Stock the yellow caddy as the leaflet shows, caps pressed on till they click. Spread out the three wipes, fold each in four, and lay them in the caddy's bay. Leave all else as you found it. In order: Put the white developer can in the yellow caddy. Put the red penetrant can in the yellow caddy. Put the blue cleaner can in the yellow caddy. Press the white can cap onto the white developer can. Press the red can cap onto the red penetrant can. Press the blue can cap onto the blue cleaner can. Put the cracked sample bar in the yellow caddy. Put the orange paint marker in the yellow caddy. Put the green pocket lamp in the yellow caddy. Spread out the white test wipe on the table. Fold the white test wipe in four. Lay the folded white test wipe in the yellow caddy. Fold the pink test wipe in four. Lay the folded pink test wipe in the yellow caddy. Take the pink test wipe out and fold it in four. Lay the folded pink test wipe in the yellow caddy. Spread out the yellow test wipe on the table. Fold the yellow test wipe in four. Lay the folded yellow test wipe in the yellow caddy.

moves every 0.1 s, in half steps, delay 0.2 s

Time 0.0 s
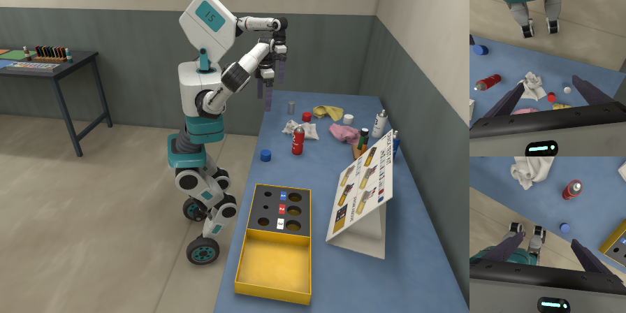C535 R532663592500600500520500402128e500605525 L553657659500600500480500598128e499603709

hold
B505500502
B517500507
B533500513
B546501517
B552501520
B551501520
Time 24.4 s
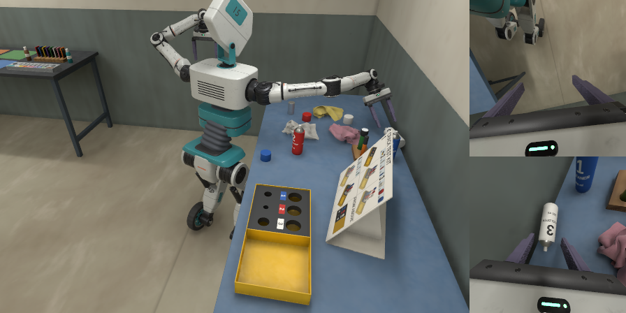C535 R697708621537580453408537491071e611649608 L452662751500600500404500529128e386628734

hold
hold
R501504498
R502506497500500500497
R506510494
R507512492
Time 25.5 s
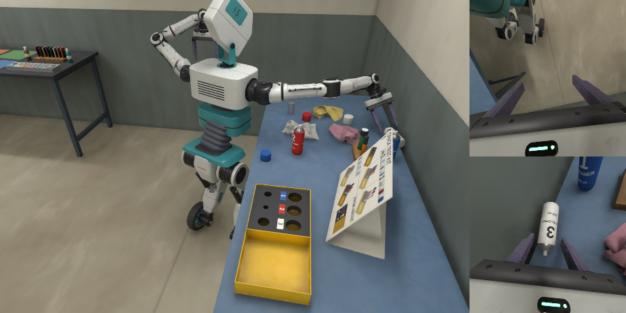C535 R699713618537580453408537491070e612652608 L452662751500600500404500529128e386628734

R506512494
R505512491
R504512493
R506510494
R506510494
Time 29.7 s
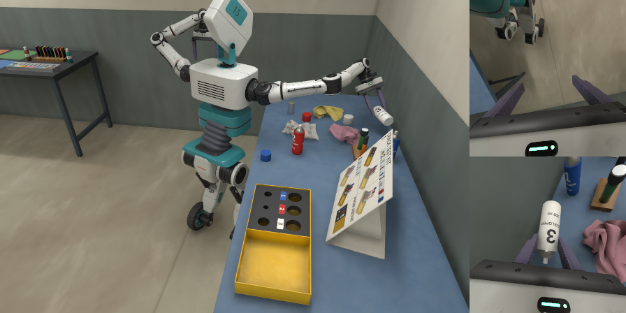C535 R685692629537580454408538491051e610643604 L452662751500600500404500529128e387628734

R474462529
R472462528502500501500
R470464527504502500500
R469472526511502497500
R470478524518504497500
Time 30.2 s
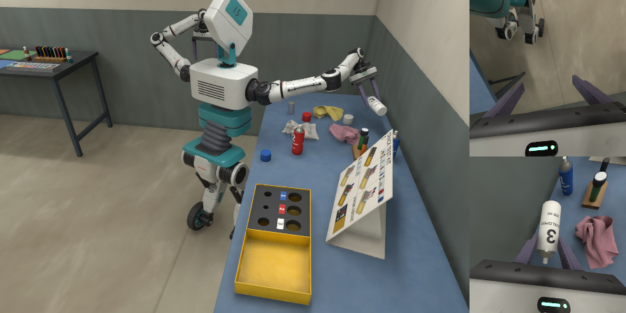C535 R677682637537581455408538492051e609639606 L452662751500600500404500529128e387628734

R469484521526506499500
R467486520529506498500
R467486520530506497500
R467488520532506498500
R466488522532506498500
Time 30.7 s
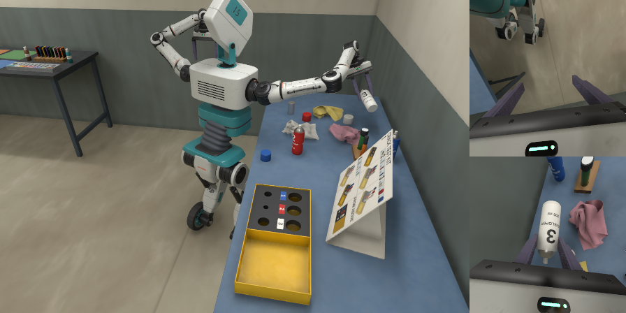C535 R668678643538589474409541506051e608640597 L452662751500600500404500529128e386628734

R466486522532506498500
R466484522532506498500
R466484522532506498500
R468484523532506498500
R469484521530506497500
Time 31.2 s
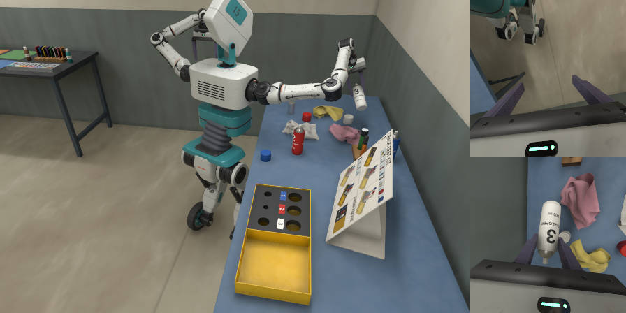C535 R659674649540592500411539524051e606645586 L452662751500600500404500529128e386628734

R469484521530506497500
R467484520532506498500
R467484520532506498500
R466482522532506498500
R466480522532506498500
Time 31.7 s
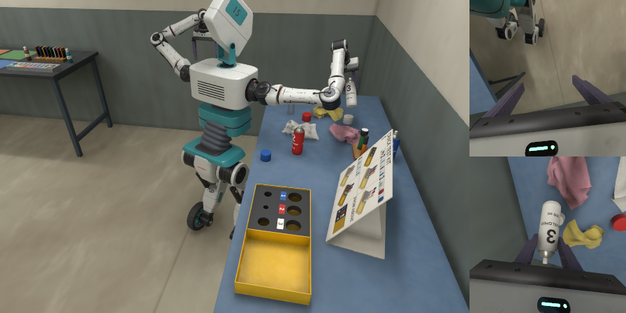C535 R650670655544586525414532540051e603651577 L452662751500600500404500529128e386628734

R469480521532506498500
R470482520532506498500
R468480519532506498500
R467480520532506498500
R467480520532506498500e482532480
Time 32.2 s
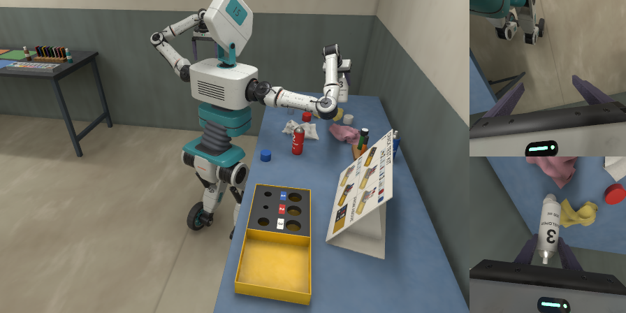C535 R641665661548574547418519554051e598658569 L452662751500600500404500529128e386628734

R468480519533506496500e482536483
R470478520531504495500
R472482516527504497500
R476484514524504498500
R483488509517502498500
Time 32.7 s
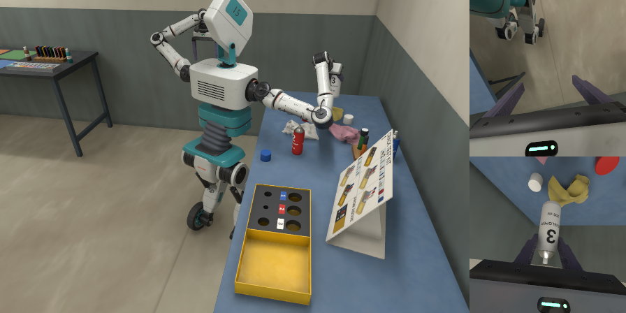C535 R633660666553556563421505562051e593667563 L452662751500600500404500529128e387628734

R491492504510502499500
hold
hold
hold
B500500497
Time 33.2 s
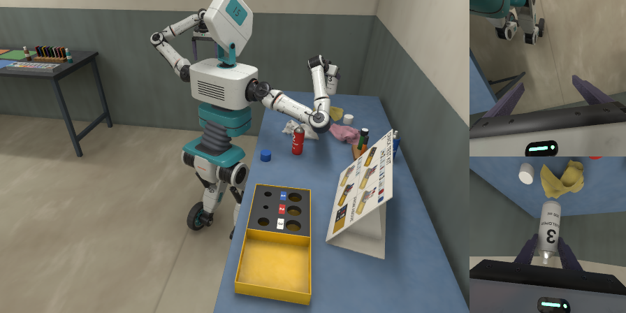C535 R631658667555550567423500563051e591669562 L452662751500600500404500529128e387628734

B500500490
B500500480
B500500469
L502500501 B500500458
R499500497 B500500449
B500500441
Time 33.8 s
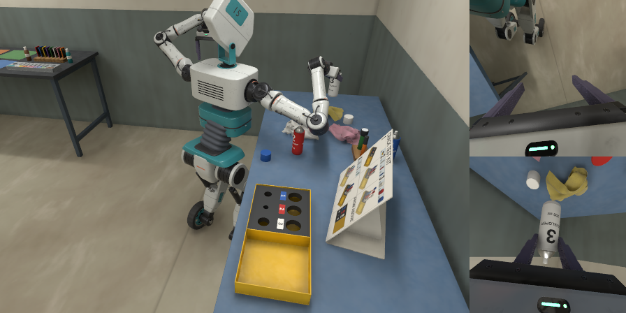C535 R632658656560550563427500569051e584669551 L461662752500600500407500536128e396628742

L501500498 B500500435
B500500429
R501498498 B500500425
B500500423
B500500423
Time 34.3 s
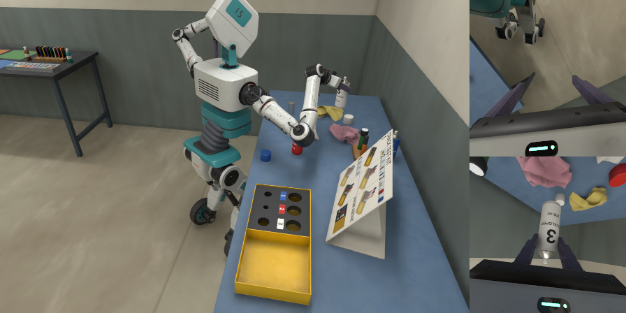C535 R632658617573550547446500584051e558670527 L490662753500600500418500557128e426627760

B500500424
B500500426
B500500429
B500500435
B500500442
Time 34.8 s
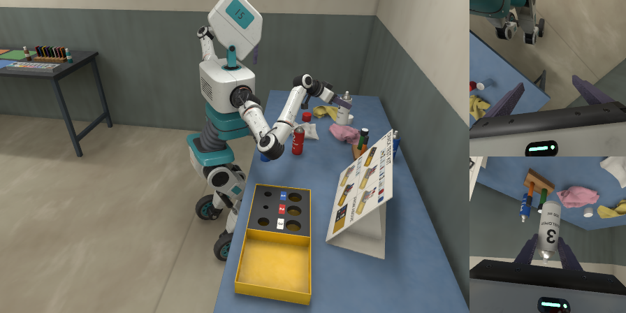C535 R621658577583550526470500595051e530670511 L520662746500600500436500577128e456627768

B500500450
B500500459
R501500503 B500500469
L499500502 B500500479
R501498503 B500500490
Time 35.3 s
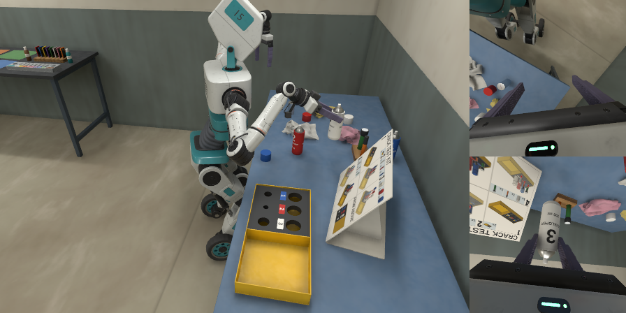C535 R604658547586550507492500600051e499670503 L543662734500600500455500589128e487627770

R501498503 L499500502
hold
hold
hold
R496502491500504500500
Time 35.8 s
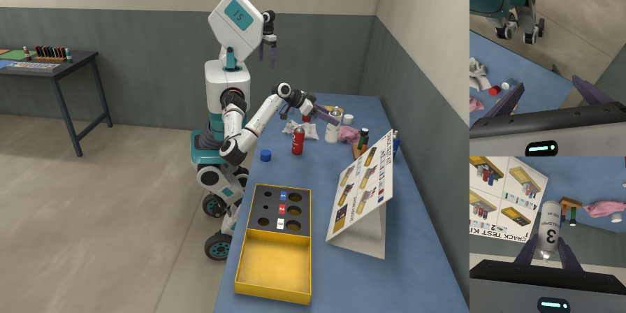C535 R602658544587550504495500600051e497669502 L545662732500600500457500590128e489628770

R490504478500508500500
R485508461500512500500
R482510448500518500500
R477512440500520500500
R475514437500522500500
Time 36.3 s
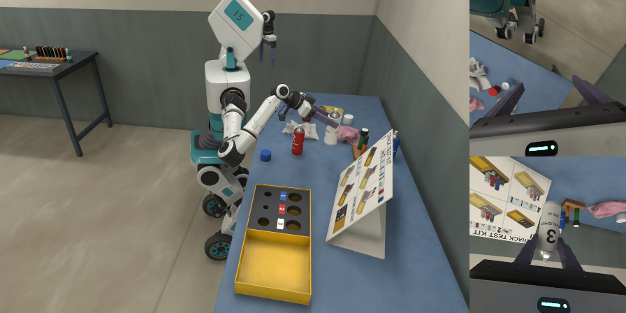C535 R600660537586550498502500600051e494672503 L545662732500600500457500590128e489628770

R476516435500522500500e472528509
R477514436500522500500e481528509
R476514435500524500500
R474514434500524500500
R472514433500524500500
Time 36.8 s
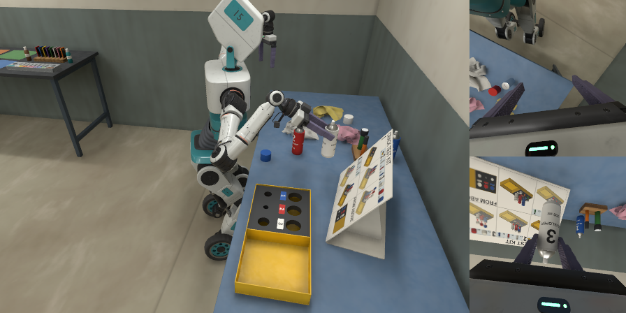C535 R593664520584550480523500597051e486680505 L545662732500600500457500590128e489628770

R474514434500524500500
R475516437500522500500e478518510
R474516438500522500500e482520511
R472514442500522500500e481516509
R469512445500522500500e483510509
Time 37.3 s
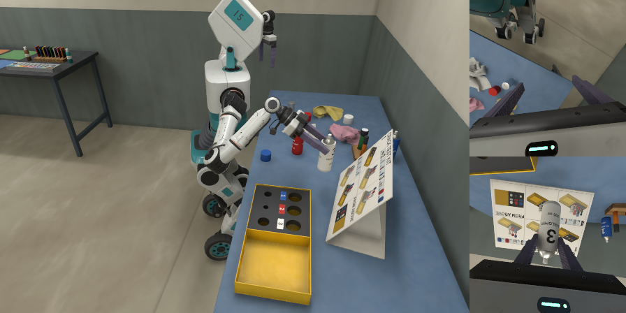C535 R586668502578550462544499590051e480684508 L545662732500600500457500590128e489628770

R468510451500520500500e483510509
R466508459500518500500e483510509
R462508466498518499500e482510511
R463506472498516499500e482510511
R463506472500516500500e485508510
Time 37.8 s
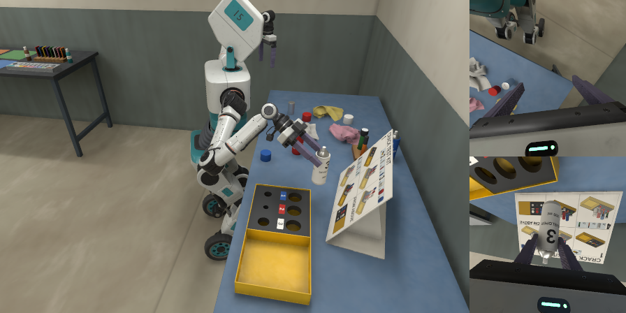C535 R577672488569550448560499580051e474687511 L545662732500600500457500590128e489628770

R462506471500518500500e485508510
R463508472500518500500e485508510
R465506473500516500500e486506508
R462508471499516502500e485506510
R462508471499516502500e485508510
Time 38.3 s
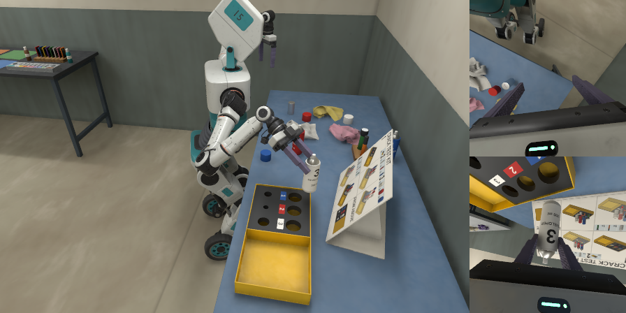C535 R567674480560550438572499569051e470689514 L545662732500600500457500590128e489628770

R462506471500516500500e487508511
R462506471500518500500
R463506472500518500500
R463508472500516500500
R462506473498516499500
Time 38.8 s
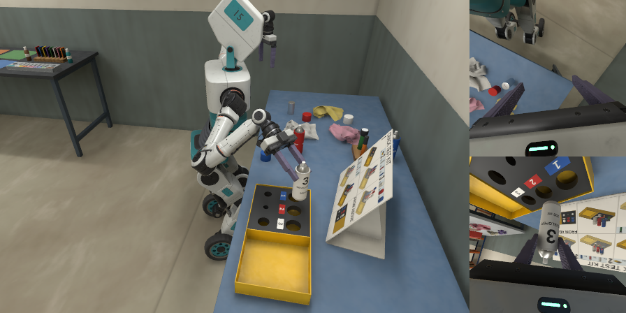C535 R557676472549550429582500557051e466691516 L545662732500600500457500590128e489628770

R462506473498516499500e489508510
R466506475500514500500e493508508
R471504478500514500500e495504504
R479502485500510500500
R487502490500506500500
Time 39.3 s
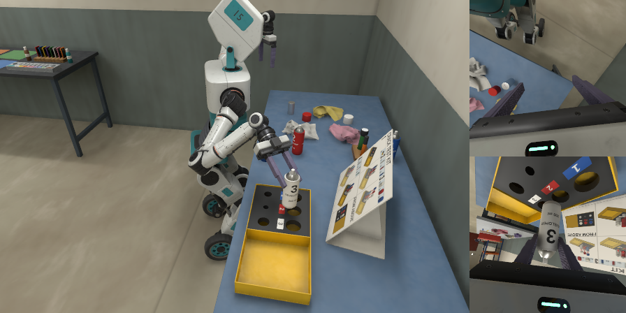C535 R547678464538550422590500544051e463692518 L545662732500600500457500590128e489628770

hold
hold
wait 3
R501498503
hold
hold
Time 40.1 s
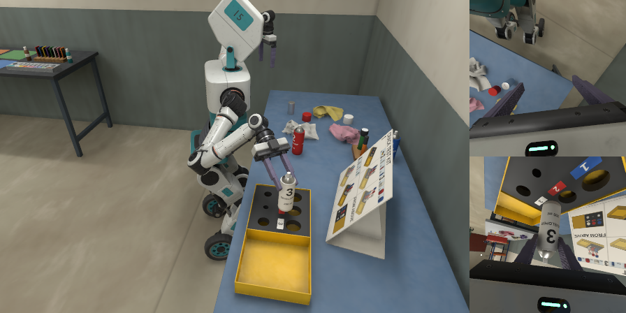C535 R545679462535550421591500541051e463692519 L545662732500600500457500590128e489628770

R500498500
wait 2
R500500496
R503500490
R508502482
R511504477
R512504472
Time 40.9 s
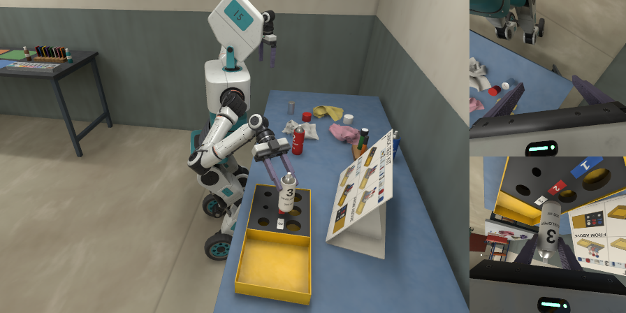C535 R545679461535550421591500541051e463692518 L545662732500600500457500590128e489628770

R512504472
R512504472e513500494
R512504472501500498500
R512504472
R510506476
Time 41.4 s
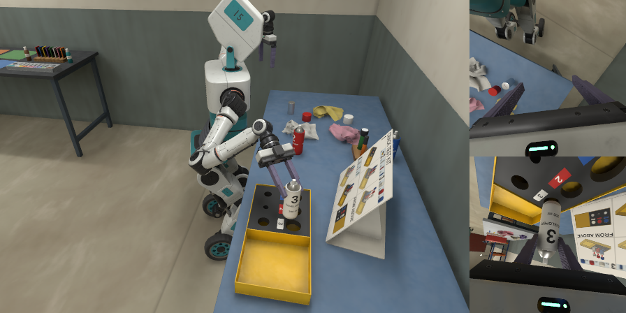C535 R549680453535550421591500540051e466691516 L545662732500600500457500590128e489628770

R507508483
R503512490
R502512497
R500512500
R500508500
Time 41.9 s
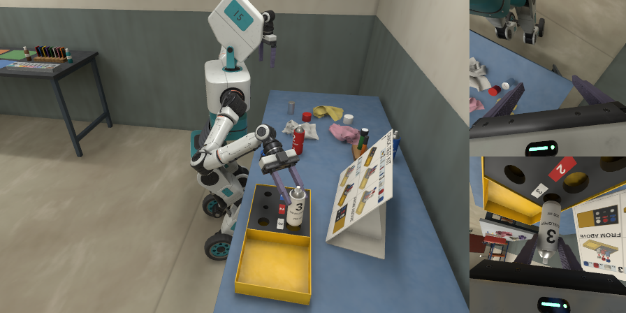C535 R551683448536551421591499541051e466691516 L545662732500600500457500590128e489628770

R500504500
hold
hold
hold
R499500502
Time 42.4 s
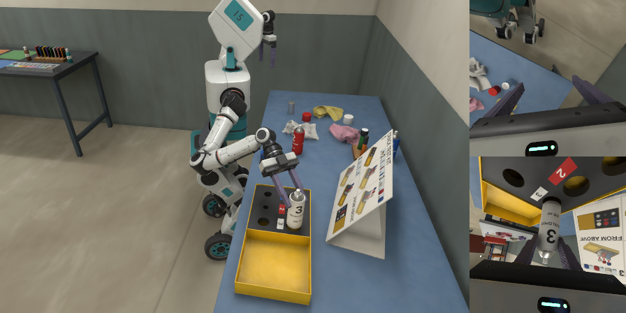C535 R551685448535551421591499541051e465691517 L545662732500600500457500590128e489628770

R499502502
R500506500
R500508500
R500510500e501508505
R500512500e501510505
R500512500
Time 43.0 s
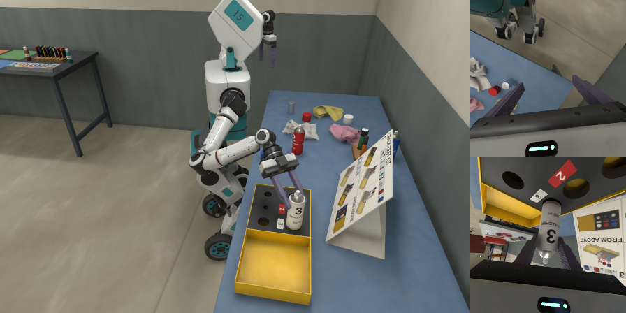C535 R551687448535551421591499541051e465692517 L545662732500600500457500590128e489628770

R499510502
R501508503
R500508500
R500506500
hold
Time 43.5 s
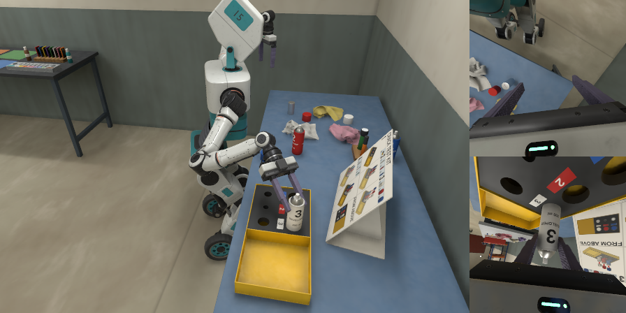C535 R551690448535551421591499541051e464693518 L545662732500600500457500590128e489628770

R500500500
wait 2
R500500500
R500504500
R499508502
R499512502e489492503
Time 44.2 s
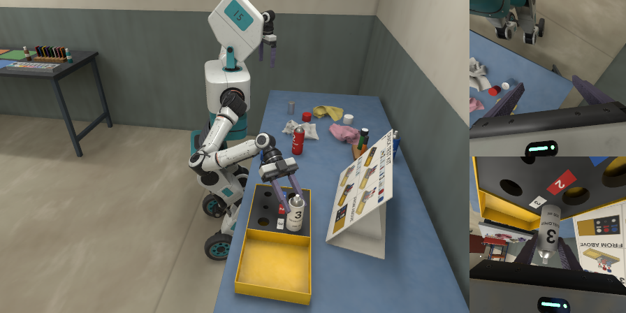C535 R551691448535551421591499541051e464694519 L545662732500600500457500590128e489628770

R500514500e486486501
R500514500e486486501
R500514500e488488500
R499514502e487488502
R499514502e488486500
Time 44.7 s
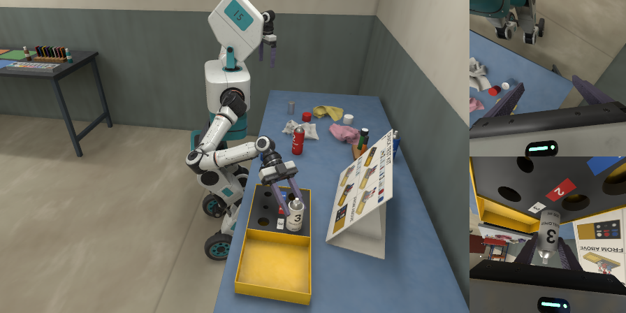C535 R551695448535550421591499541051e460691519 L545662732500600500457500590128e489628770

R500512500e491486499
R500506500
R500502500
hold
hold
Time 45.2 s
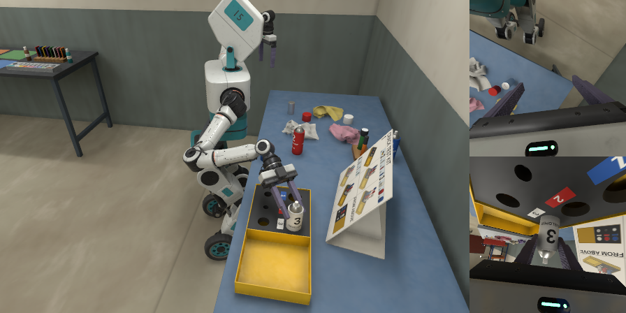C535 R551698448535551421591499541051e458689519 L545662732500600500457500590128e489628770

R500500500500500500524
hold
hold
hold
hold
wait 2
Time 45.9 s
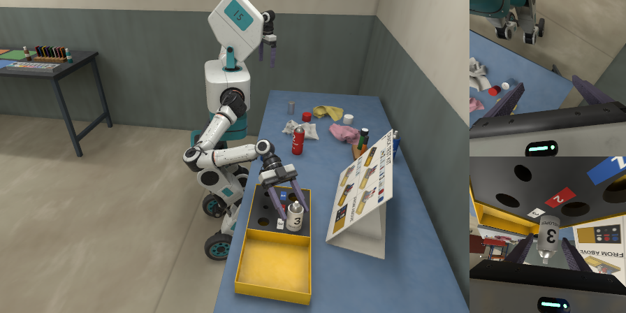C535 R551698448535551421591499541075e458689519 L545662732500600500457500590128e489628770

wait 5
R498496503
R496492507
R494486510
R495480513
R493476517
R493472519502498501500
R496474523505498503500
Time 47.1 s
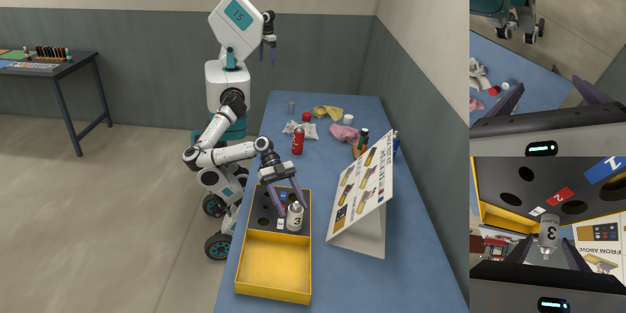C535 R550694450536550421591499541075e457688520 L545662732500600500457500590128e489628770

R502472529507496504508
R508470537512494507500e521484480
R514470548517492510514e533480471
R518470552521490512500e541472466
R519468555522488513507e546468464
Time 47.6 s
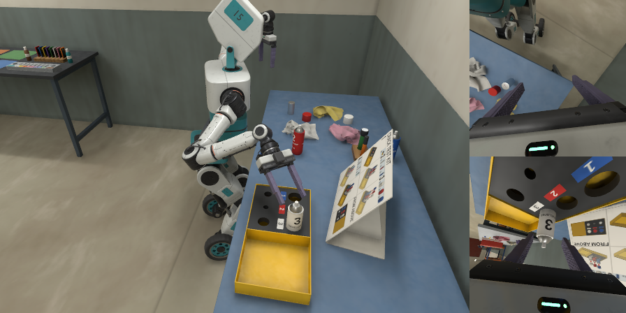C535 R550686459536558427590499544087e461683515 L545662732500600500457500590128e489628770

R518468557522488513500e550462466
R518468557520488514505e543448470
R520472558518486513500e530440476
R522480561516484512504e524442482
R524486562514480513500e520450486
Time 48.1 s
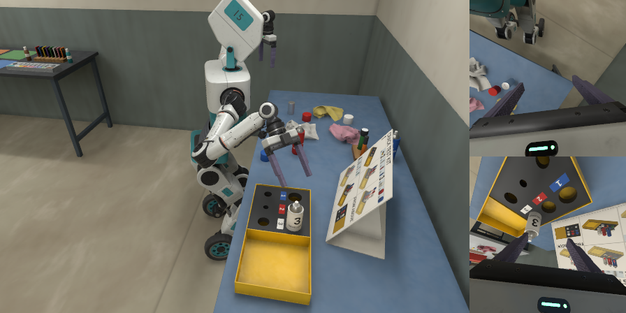C535 R555678474536575444584501555101e472671507 L545662732500600500457500590128e489628770

R524492562510478511504e517454491
R524494562508478510500e511460493
R524496565508476510503e514462492
R526496566508476510500e519464495 Le500500500
R524496565507478508504e524466495
